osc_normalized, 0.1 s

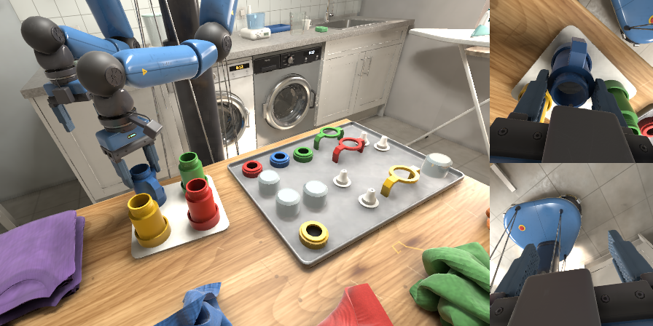R 289 -250 146, 0 0 -100, 0 -100 0, 94. L 476 -64 95, 0 -1 -100, -75 67 0, 59. Base. Camera 928 167 423, -81 1 -58, 7 100 -7

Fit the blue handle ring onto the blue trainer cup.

[0.000, 0.000, 0.000, 0.000, 0.000, 0.000, -1.00, 0.000, 0.000, 0.000, 0.000, 0.000, 0.000, -0.55, 0.000, 0.000, 0.000]
